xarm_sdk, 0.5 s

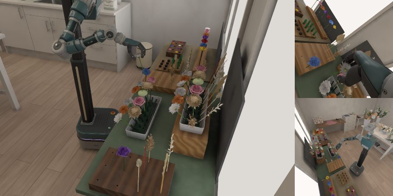R 417 -390 286, 34 -13 -93, 91 28 30, 35, tips 15 20 125, 21 71 126, 4 71 125, -13 65 121, -27 67 109. Base. Camera 494 -1661 893, -1 81 -59, 100 3 3
arm.set_servo_cartesian([416.7, -389.7, 286.3, 162.4, 12.4, 103.2])
arm.set_gripper_position(314)
arm.move_thumb(15.2, 20.4, 124.7)
arm.move_index(21.1, 70.7, 125.6)
arm.move_middle(3.8, 71.1, 125.3)
arm.move_ring(-12.6, 65.1, 121.5)
arm.move_little(-27.1, 67.2, 109.2)
base.move(0.0, 0.0, 0.0)

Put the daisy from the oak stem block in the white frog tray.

arm.set_servo_cartesian([343.9, -490.2, 273.4, 154.0, 18.6, 100.4])
arm.set_gripper_position(295)
arm.move_thumb(15.3, 21.9, 124.5)
arm.move_index(21.0, 68.7, 125.3)
arm.move_middle(3.8, 71.0, 125.3)
arm.move_ring(-12.6, 65.0, 121.5)
arm.move_little(-27.0, 67.0, 109.2)
base.move(0.0, -0.2, 0.0)
